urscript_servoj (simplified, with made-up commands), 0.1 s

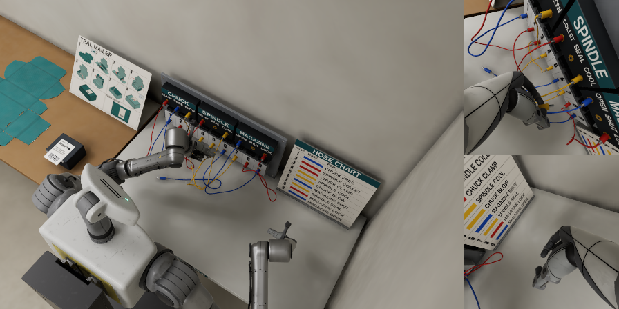R joints -5 49 -2 132 41 -81 121, 515 -386 139, 40 66 -63, 33 -75 -58, 11, tips 16 31 122, 18 71 124, 6 47 80, -11 44 72. L joints 37 15 -35 117 27 -104 156, 630 -6 213, 38 -78 -49, -22 -59 77, 0, tips 18 -39 122, 19 -63 123, 7 -48 68, -11 -47 60. Torso joints 775. Base. Camera -201 -482 1715, 49 23 -84, 53 -84 8
right: servoj([-0.0911, 0.8616, -0.0296, 2.3034, 0.7185, -1.4142, 2.1149])
right: rq_move(227)
right: set_thumb([0.016, 0.031, 0.122])
right: set_index([0.018, 0.071, 0.124])
right: set_middle([0.006, 0.047, 0.080])
right: set_ring([-0.011, 0.044, 0.072])
left: servoj([0.6507, 0.2564, -0.6030, 2.0425, 0.4793, -1.8073, 2.7306])
left: rq_move(255)
left: set_thumb([0.018, -0.039, 0.122])
left: set_index([0.019, -0.063, 0.123])
left: set_middle([0.007, -0.048, 0.068])
left: set_ring([-0.011, -0.047, 0.060])
set_torso([0.775])
set_base([0.000, 0.000, 0.0000])

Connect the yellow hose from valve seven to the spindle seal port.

right: servoj([-0.0912, 0.8612, -0.0304, 2.3020, 0.7172, -1.4132, 2.1142])
right: rq_move(226)
right: set_thumb([0.017, 0.031, 0.122])
right: set_ring([-0.011, 0.044, 0.071])
left: servoj([0.5988, 0.2490, -0.4871, 2.0558, 0.4534, -1.8158, 2.8514])
left: set_thumb([0.019, -0.052, 0.117])
left: set_index([0.021, -0.051, 0.116])
set_base([0.000, 0.000, 0.0001])
